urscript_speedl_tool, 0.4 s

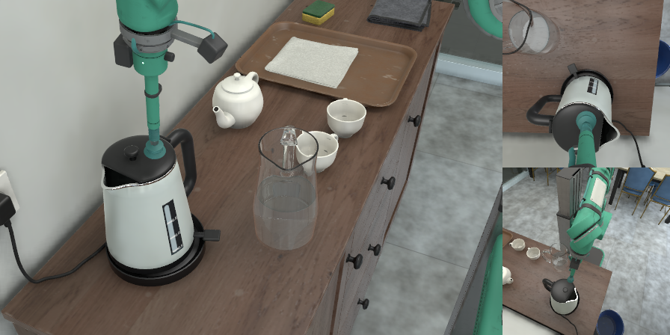R -149 545 664, -10 99 13, -29 10 -95, 40. Camera 804, 0 66 75, 100 1 0

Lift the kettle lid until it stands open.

speedl(in_tool([-0.011, 0.005, 0.075, 0.00, 0.00, 0.00]), a=5)
rq_move(255)
